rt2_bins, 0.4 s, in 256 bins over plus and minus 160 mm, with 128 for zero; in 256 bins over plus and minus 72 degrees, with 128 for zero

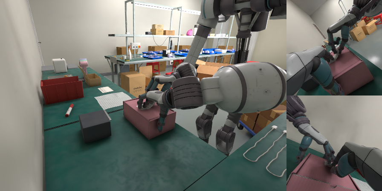R 660 2 118, 60 3 -80, 80 -13 59, 0, tips 21 47 153, 25 68 155, 8 54 88. L 710 81 82, 6 -34 -94, -4 94 -34, 119, tips 21 11 153, 30 -127 154, 6 -130 154. Camera 1019 537 402, -47 -80 -38, -87 50 1

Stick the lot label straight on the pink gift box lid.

0 128 128 128 128 128 128 237 129 120 128 127 133 128 128 128 132 128 128 128 128 128 128 33 128 128 128 128 128 128 128 129 128
